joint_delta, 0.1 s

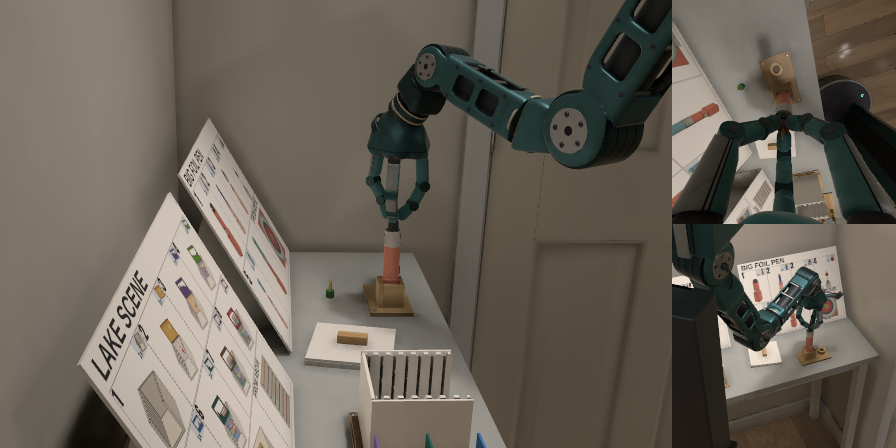R joints 18 20 86 8 -67 168, 543 -137 166, 1 0 -100, -99 11 -1, 8, tips 0 -13 152, 10 6 152, -11 6 152. Torso joints 830. Base. Camera -49 835 511, 56 -77 -31, -80 -60 3

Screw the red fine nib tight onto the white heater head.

R500497505500498499492t500514493i483490489m516491490 B500500500
